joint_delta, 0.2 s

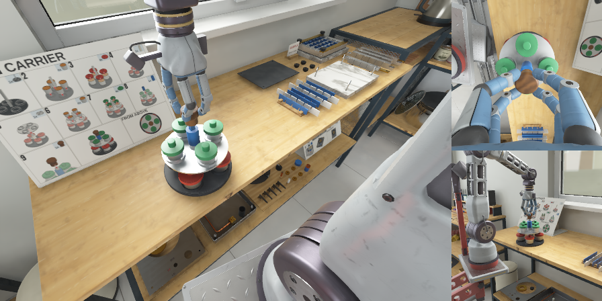R joints -14 -3 120 0 63 0, 659 92 208, -1 0 -100, 97 25 -1, 17, tips 19 -17 146, 18 17 146, -18 17 146, -18 -18 146. Torso joints 352. Base. Camera 304 159 462, 62 -26 -74, -39 -92 0

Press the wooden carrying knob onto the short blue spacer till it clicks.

R501503506501491499485t500510496i500484493m500486494r500517493 B500500500
